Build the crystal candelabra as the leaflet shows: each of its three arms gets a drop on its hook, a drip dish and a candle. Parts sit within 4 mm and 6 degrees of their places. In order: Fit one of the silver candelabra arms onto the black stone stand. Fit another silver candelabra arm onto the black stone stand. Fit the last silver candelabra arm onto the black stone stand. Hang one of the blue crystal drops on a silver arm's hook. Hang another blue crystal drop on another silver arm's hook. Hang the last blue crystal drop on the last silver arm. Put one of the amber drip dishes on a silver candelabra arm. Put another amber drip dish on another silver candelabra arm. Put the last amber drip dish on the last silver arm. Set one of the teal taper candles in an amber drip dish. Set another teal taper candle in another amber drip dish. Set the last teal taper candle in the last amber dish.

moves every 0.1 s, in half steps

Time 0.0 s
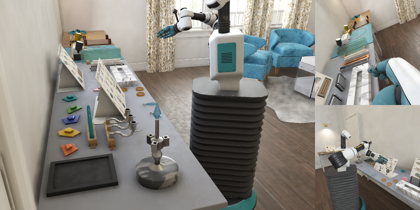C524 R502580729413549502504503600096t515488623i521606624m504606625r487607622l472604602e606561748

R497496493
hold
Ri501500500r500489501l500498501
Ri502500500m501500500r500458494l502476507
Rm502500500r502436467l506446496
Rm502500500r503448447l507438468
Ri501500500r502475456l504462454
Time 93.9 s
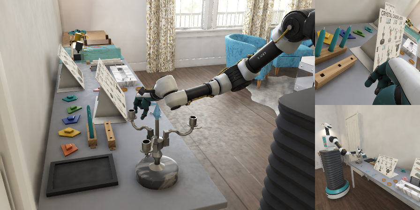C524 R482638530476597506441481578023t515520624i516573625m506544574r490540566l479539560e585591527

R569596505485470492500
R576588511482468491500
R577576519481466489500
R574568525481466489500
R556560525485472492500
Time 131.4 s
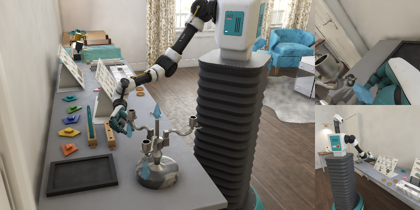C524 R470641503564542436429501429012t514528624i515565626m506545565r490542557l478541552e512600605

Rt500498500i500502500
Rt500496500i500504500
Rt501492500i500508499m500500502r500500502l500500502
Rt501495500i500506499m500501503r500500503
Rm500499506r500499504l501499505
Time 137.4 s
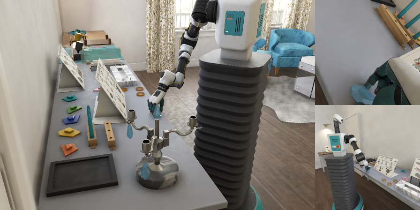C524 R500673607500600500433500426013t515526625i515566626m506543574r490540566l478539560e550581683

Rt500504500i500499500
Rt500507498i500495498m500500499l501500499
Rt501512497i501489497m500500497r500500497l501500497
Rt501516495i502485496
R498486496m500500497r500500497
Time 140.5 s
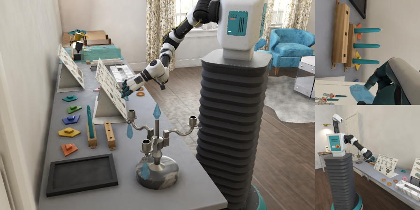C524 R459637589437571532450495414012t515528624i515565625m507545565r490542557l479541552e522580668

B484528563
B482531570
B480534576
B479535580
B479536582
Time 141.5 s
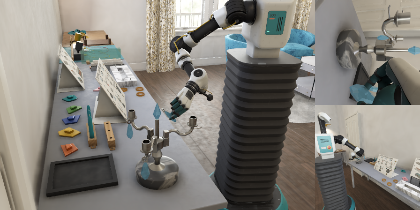C524 R520637527429571496500495400012t515528624i515565625m507545565r490542557l479541552e533579626

B487523552
B490518541
B493513530
B496507516
hold
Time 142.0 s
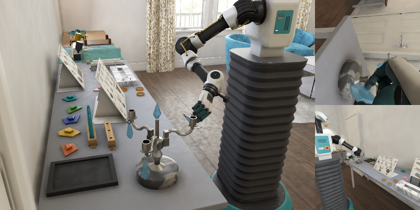C524 R539637517431571486514494401012t515528624i515565625m507545565r490542557l479541552e539579617

hold
hold
hold
hold
R507498493495498510500
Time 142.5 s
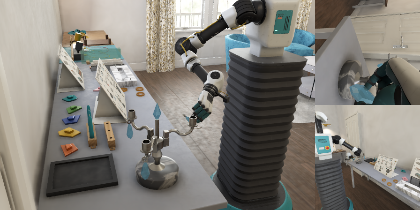C524 R539637517431571486514494401012t515528624i515565625m507545565r490542557l479541552e539579617

R508502485491496520500
R513506476489494529500
R519506471491494534500
R528506465490494537500i501492498r500500501
R536506463490494537500
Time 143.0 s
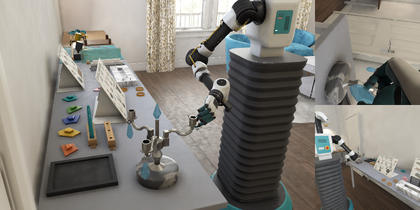C524 R542638511417552478520491402012t515528624i515565625m507545565r490542557l479541552e557596620

R546508462492496538500l500500501
R552508459495498538500
R551508455496498539500
R543506449497496538500
R529508443499496540500
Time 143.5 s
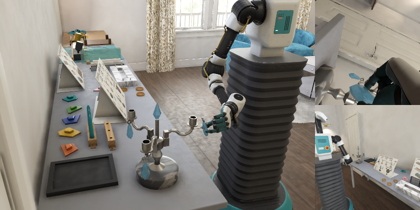C524 R553639501406521474525493403012t515528624i515565625m507545565r490542558l478541553e577609611

R513506438499496537500
R492504442501498530500
R477502453501498521500t501509498i501490498m500500499r500501499l500500499
R480500473501498513500t501508498i501492498
R490498490r500500499
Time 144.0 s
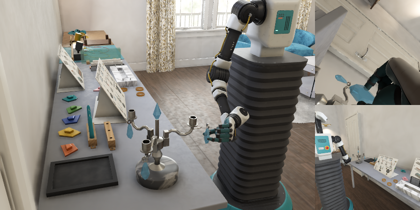C524 R551640488404499473527499404012t515528624i515565625m507545564r490543558l478541552e580611598

Rt500507499m500500501l501500500
hold
Rr500500501
hold
hold
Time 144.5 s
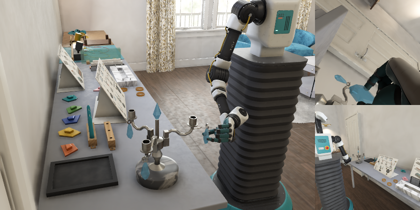C524 R551640488404499472528500404012t515528625i515565625m507545565r490542558l479541552e580611598

R492496497
R485496495
R480496494
R480498494
R482500495
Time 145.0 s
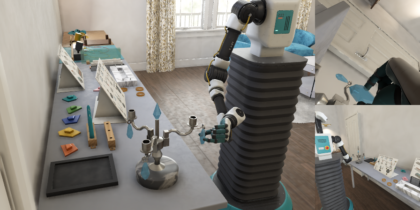C524 R547640487404499472528499404012t515528625i515565625m507545565r490542558l479541552e577610597

R485502495
R485502495
R483500494
R482500495
R486500497
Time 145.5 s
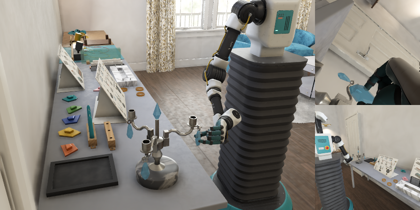C524 R542641486404499472528499404012t515528625i515565625m507545565r490542558l479541552e575609595

R492504497
R496504498
hold
hold
R503498500
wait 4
R501496501
hold
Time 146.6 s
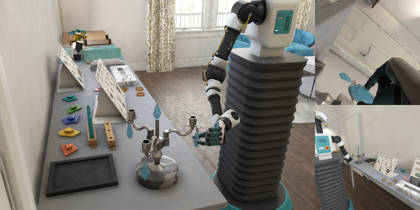C524 R541642486404499472528499404012t515528625i515565625m507545565r490542558l479541552e574609594

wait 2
Rt500504499i500497499
Rt500499500i500499500
Rt500498500i500502500
Rt500496500i500504500
Rt500493500i500507500m500500502r500500502l500499502
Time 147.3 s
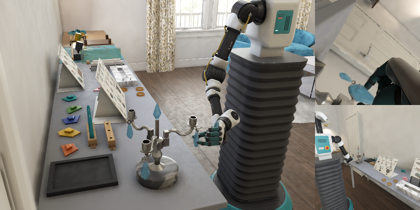C524 R541642486404499472528499404017t515525625i515568625m507545565r490542558l479541552e574609594

Rt500495500r500500503l500500503
Ri500503500m500499507r500498506l500500503
Rm500499507l500500503
Rl500499502
Rt500500499r500500502
Rm499500501r500500502l500500502
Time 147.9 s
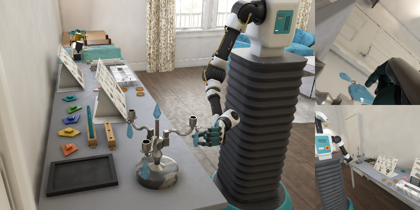C524 R541642486404499472528499404022t515521624i515572625m507543573r490540565l478540557e574609594

Rl500500502
Rm500500501
R507496502t500494500i500507500m500500501l500499501
R529492508t500483500i500517500l501499501
R555488517499502499500
R567488525497504494500t500489500
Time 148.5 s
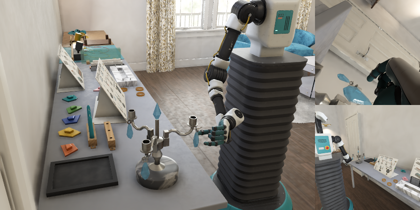C524 R545641487404499473527499404042t515508624i515586626m506543574r490540566l479539559e577610596

R561488530493506490500
R539494532488508481500
R513500534482512473500
R496504534480516470500
R491504534478516468500
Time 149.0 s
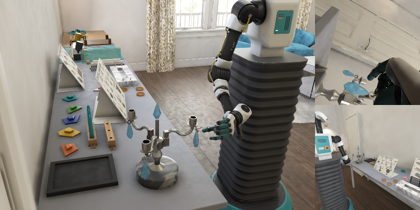C524 R553642496403516481516482403047t515504624i515589625m506543574r490540566l479539559e583612602

R488506534478518468500
R485506531478518468500
R484506529480518470500
R482506528480518470500
R481508523480518470500
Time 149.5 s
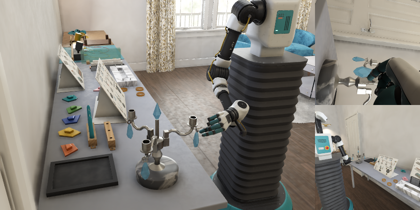C524 R548645504409540490494464407047t515504624i515589625m506543574r490540566l479539559e582611607

R478508521480518470500
R475508518480518470500
R473508515478518468500
R473508509480518470500
R472508505480518470500
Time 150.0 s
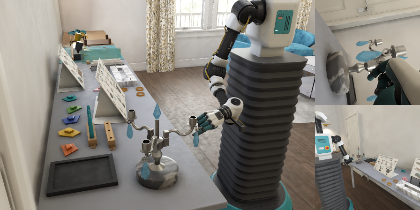C524 R543648508420559494472453416047t515504624i515589625m506543574r490540566l479539559e578610608

R469508499480518470500
R468510495478518468500
R468508489480518470500
R468508483481518468500
R468508478481518468500
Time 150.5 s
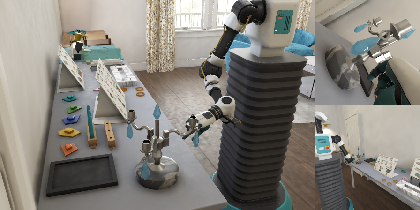C524 R534652506440579492445451432047t515504624i515589625m506543574r490540566l479539559e571607605

R468508475481518468500
R468506472481518468500
R467504471481518468500
R467504468481518468500
R470506468482518470500
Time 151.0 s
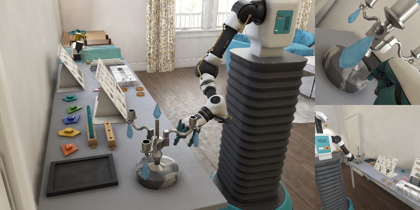C524 R527655498462591486423460450047t515504624i515589625m506543574r490540566l479539559e565604598

R474502470484516474500
R481500474488512478500
R491498484493508487500
hold
hold
